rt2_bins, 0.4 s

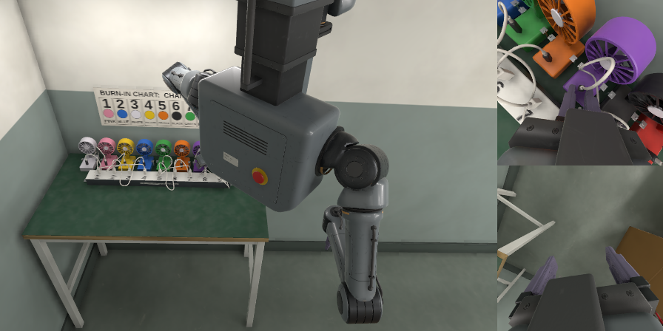R 219 -235 126, 0 0 -100, 0 -100 0, 94. L 287 543 52, 13 55 -82, 97 -24 -1, 20. Base. Camera -625 -412 1133, 63 46 -63, 63 -77 7

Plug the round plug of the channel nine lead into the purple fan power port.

0 128 128 128 128 128 128 0 124 113 166 128 128 128 201 128 128 128
